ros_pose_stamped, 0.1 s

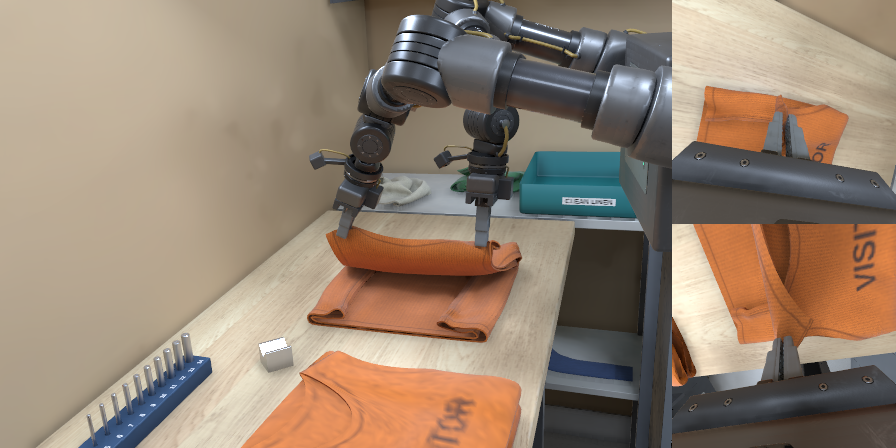R 376 -25 1035, 8 8 -99, -13 -99 -9, 3. L 634 -59 1040, 37 -23 -90, -13 -97 19, 7. Base. Camera 318 1142 1470, 25 -91 -32, -97 -24 -8
right_pose: {position: {x: 0.3755, y: -0.0254, z: 1.0352}, orientation: {x: -0.996, y: 0.069, z: -0.038, w: 0.044}}
right_gripper: {position: 0.0026}
left_pose: {position: {x: 0.6337, y: -0.0592, z: 1.0396}, orientation: {x: 0.974, y: -0.047, z: 0.195, w: 0.107}}
left_gripper: {position: 0.0068}
base: {forward: 0.0000, left: 0.0000, turn_left: 0.000}

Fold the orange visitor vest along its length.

right_pose: {position: {x: 0.3780, y: -0.0060, z: 1.0227}, orientation: {x: -0.996, y: 0.068, z: -0.038, w: 0.032}}
right_gripper: {position: 0.0008}
left_pose: {position: {x: 0.6366, y: -0.0397, z: 1.0265}, orientation: {x: 0.977, y: -0.048, z: 0.185, w: 0.096}}
left_gripper: {position: 0.0066}
